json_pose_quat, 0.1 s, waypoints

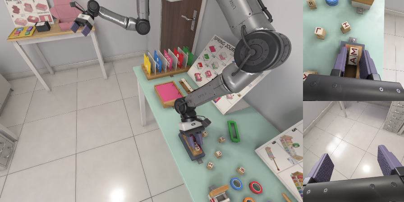R 446 -296 1081, 76 42 -50, 48 -88 -1, 94. L 181 557 842, 12 75 -65, 99 -16 0, 29. Base. Camera 487 732 1431, -32 -61 -73, -88 47 -1
{"right": {"position": [0.446, -0.296, 1.081], "rotation": [0.128, -0.840, -0.210, -0.483], "gripper": 0.094}, "left": {"position": [0.181, 0.557, 0.842], "rotation": [0.270, -0.691, -0.590, -0.319], "gripper": 0.029}, "base": [0.000, 0.000, 0.000]}

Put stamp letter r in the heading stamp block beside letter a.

{"left": {"position": [0.181, 0.557, 0.862], "gripper": 0.040}, "base": [0.000, 0.000, -0.001]}
